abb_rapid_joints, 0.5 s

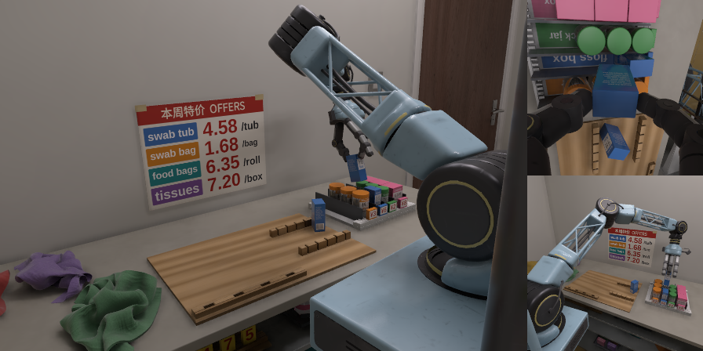R joints 4 58 -60 71 34 87 126, 653 -443 202, -32 2 -95, -95 8 32, 41, tips 0 -33 175, 30 95 176, 0 30 178, -30 96 176. Torso joints 499. Camera -156 552 499, 76 -58 -28, -62 -79 -4
MoveAbsJ [3.7,58.2,-60.1,71.2,33.7,86.8,125.6], vmax, fine, tool0;
g_MoveTo 40.5;
Set_thumb [0.0,-33.5,175.5];
Set_index [30.3,94.8,176.4];
Set_middle [0.0,30.4,177.8];
Set_ring [-30.3,96.3,176.0];
Set_torso [499.3];

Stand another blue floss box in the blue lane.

MoveAbsJ [3.9,59.2,-58.8,73.1,34.4,84.1,124.2], vmax, fine, tool0;
g_MoveTo 25.9;
Set_thumb [0.0,-25.1,173.6];
Set_index [30.3,94.8,176.5];
Set_middle [0.0,17.8,174.8];
Set_ring [-30.3,95.9,176.1];
